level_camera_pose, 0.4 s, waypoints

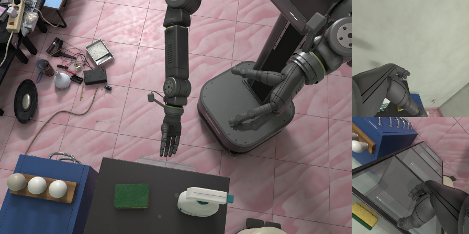R -22 962 256, -16 -14 -98, -2 99 -14, 54, tips 13 6 105, 18 73 106, 3 72 105, -10 73 102, -23 74 92. L 116 497 230, -93 35 11, 9 -6 99, 81, tips 13 10 103, 18 -89 104, 3 -89 105, -11 -90 102, -24 -88 86. Camera 1804, 2 93 36, 100 -2 0
R495740314484486402498599486054t500500500i500500500m500500500r500500500l500500500 L529624308407535511509494599081t500500500i500500500m500500500r500500500l500500500

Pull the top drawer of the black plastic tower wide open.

R493738305484486402498599486041t500507500i500494500m500492500r500491500l500490500 L536632304405527518518500598081
